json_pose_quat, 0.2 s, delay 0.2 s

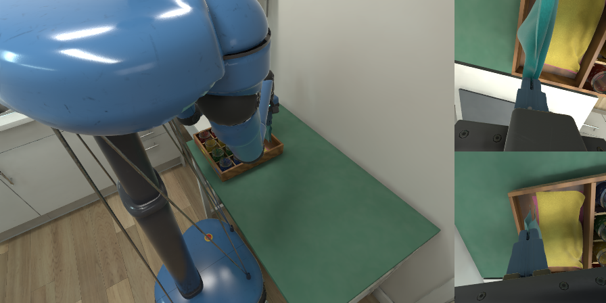R 466 127 192, 14 -1 -99, -99 5 -14, 2. L 478 325 193, 14 -1 -99, -99 5 -14, 2. Base. Camera -114 -553 920, 33 62 -71, 84 -53 -7
{"right": {"position": [0.466, 0.127, 0.192], "rotation": [0.047, -0.687, 0.723, -0.052], "gripper": 0.002}, "left": {"position": [0.478, 0.325, 0.193], "rotation": [0.049, -0.689, 0.721, -0.052], "gripper": 0.002}, "base": [0.000, 0.000, 0.000]}

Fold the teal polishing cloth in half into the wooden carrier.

{"right": {"position": [0.453, 0.127, 0.186], "rotation": [0.046, -0.687, 0.723, -0.052], "gripper": 0.000}, "left": {"position": [0.464, 0.327, 0.187], "rotation": [0.049, -0.689, 0.721, -0.051]}}
